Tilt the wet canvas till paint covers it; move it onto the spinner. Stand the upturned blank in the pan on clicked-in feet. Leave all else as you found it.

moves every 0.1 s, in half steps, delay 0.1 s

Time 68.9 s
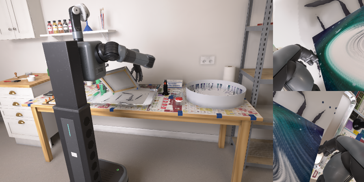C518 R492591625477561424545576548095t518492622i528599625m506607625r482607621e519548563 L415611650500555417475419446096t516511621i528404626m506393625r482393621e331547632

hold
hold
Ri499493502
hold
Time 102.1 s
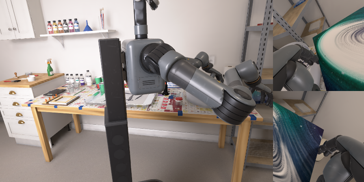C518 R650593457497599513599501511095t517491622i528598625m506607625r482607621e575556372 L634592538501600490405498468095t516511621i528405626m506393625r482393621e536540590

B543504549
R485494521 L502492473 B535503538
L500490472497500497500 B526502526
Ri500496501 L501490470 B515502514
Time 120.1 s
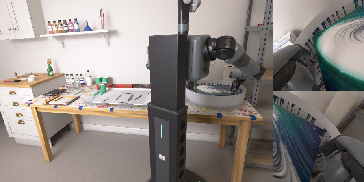C518 R707632606488599508539497592095t518490622i528597626m506607625r482607621e672564498 L629632632509600498480500402096t516508622i529394623m506393625r482393621e531564617

hold
R469502513 L522492489
R469504513 L522494489
R470506514 L522496489
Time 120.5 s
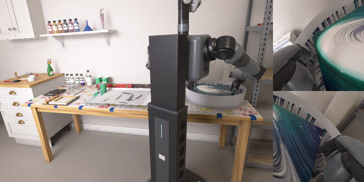C518 R707632606488599508539497592095t518490622i528597626m506607625r482607621e672564498 L629632632510600498480500402096t516508622i529393623m506393625r482393621e531564617

R470506514 L523496491
R470506514 L522498489
hold
hold
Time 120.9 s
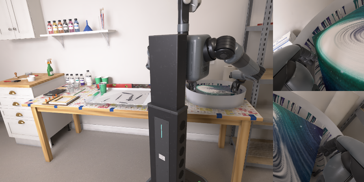C518 R707633606488599508539497592095t518491622i528597626m506607625r482607621e671564499 L629633632510600499480501402096t516509622i529393623m506393625r482393621e531564617

Li501495498
hold
hold
hold
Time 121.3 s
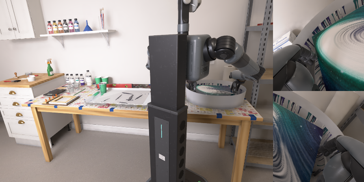C518 R707633606488599508539497592095t518491622i528597626m506607625r482607621e671564499 L629633632510599498480500402096t516509622i529392623m506393625r482393621e531564617

L522496489i500497499
Rt511500500 Li500498499
hold
Li500498499
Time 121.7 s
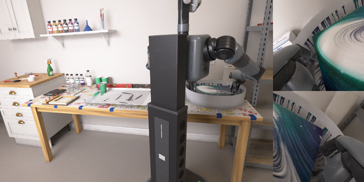C518 R707633606488599508539497592095t518491622i528597626m506607625r482607621e671564499 L629633632510600498480500402096t516509622i529392623m506393625r482393621e531564617

Li500499500
R474500512502494504500 L518496491501500496500
R480500512502490504500 L514496493501504496500
R488500511502486504500 L504498495500510497500i500500499
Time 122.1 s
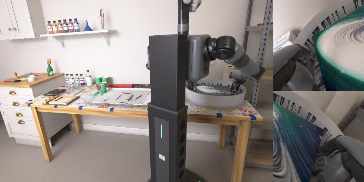C518 R707633606488599508538497592095t518491622i528597626m506607625r482607621e671564499 L629633632510599498480500402096t517509622i529392623m506393625r482393621e531564617

R496496507503482503500 L498494499500512497500
R499484504502484501500t507501500 L494482501500512497500t510500500i500500499
R502466501502488501500t503501500 L494466501500508497500t508499500i500499500
R500446500502492501500i500497501 L496446502501504498500t503499500i500501500
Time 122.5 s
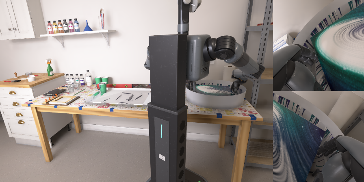C518 R708633607487599508529497596094t526490622i528593626m506607625r482607621e672562501 L627632633511599497471500404096t527511622i529393622m506393625r482393621e527562618

R500430500t496500501 L497430500t505499500i500503501e492468516
R503426497t491497501i501509499 L497426500t492502501i500503502e493464518
R503428497t491497500i501514497 L499428502499500502500t489503500i500500501
R499434492i501513497 L496434502497504503500t489503500
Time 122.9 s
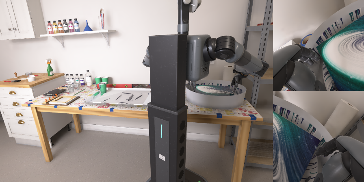C518 R708619607486599508526496596094t523490622i528593627m506607625r482607621e676558498 L626618633512599498470501405096t531510622i529395623m506393625r482393621e524556621

R495442481497504500500t497499500e518476466 L487442503497508503500t492501500
R489456463496510499500 L476454504496516507500
R485470443497516497500 L466468506494524511500t497500500
R481482432497518497500 L461478507491528511500i500498499
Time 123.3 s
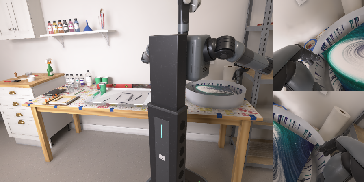C518 R707607602487599507530497595096t517487622i529604624m506607625r482607621e680553490 L623606633508600495463498407096t518513622i529396624m506393625r482393621e520548623

R480484429495520496500 L460480508491530511500
R481486432495520496500 L458482510493532512500
R481486432494520498500 L458482510493532512500
R481486432494518498500 L458482507491530514500
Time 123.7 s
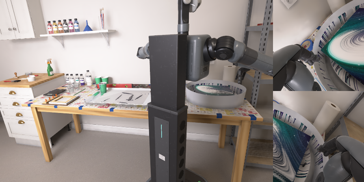C518 R704603587491599506544498590096t517487622i529604624m506607625r482607621e681553473 L614601635498599488444489418096t517513622i529398625m506393625r482393621e511538623

R480486429495518496500 L458482507491530514500
R480486429495520496500 L460482508491530514500
R482486431494520498500 L460482508491530514500
R481486432494520498500 L460482508491530511500
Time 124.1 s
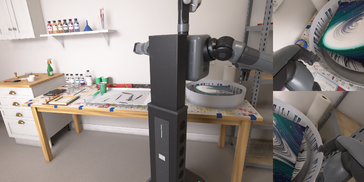C518 R700600574495600505555499583096t517487622i529604624m506607625r482607621e679550459 L606598636486598485430480432096t517513622i529398625m506393625r482393621e505528622

R483486436494518498500e491466448 L461484507491530511500
R487490450496514499500 L469488506494524511500
R491492467497508497500 L481492505496514507500
R496498483498504499500 L490496502497506503500
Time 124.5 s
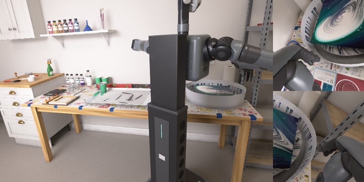C518 R696596558498600502568500574096t517487622i529604624m506607625r482607621e677544448 L596594637474595483418469452096t517513622i529398625m506393625r482393621e501522620

hold
hold
hold
B498500498
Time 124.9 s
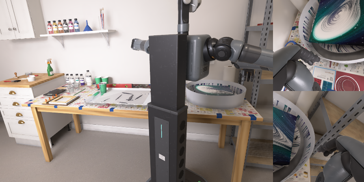C518 R696596556498600502569500572096t517487622i529604624m506607625r482607621e676543446 L595593637472594483417467454096t517513622i529398625m506393625r482393621e501521620

B494500493
B487500485
B480500476
R498498493 L499496494 B473501468
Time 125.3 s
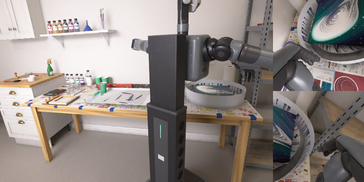C518 R695596552498600501570501571096t517487622i529604624m506607625r482607621e673543442 L596594635471594483417467456096t517513622i529398625m506393625r482393621e501521619

B466501461
L500498497500502500500 B460502456
B454502450
B449503444
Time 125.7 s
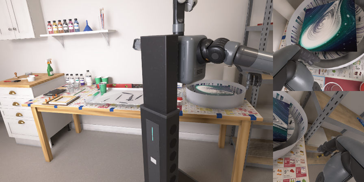C518 R690596526498600501578500563096t517487622i529604624m506607625r482607621e655543420 L601594620469594487412467466096t517513622i529398625m506393625r482393621e505521616

R497496497 B445503439
B441504434
R497498497 L497498497 B437504431
B434505428
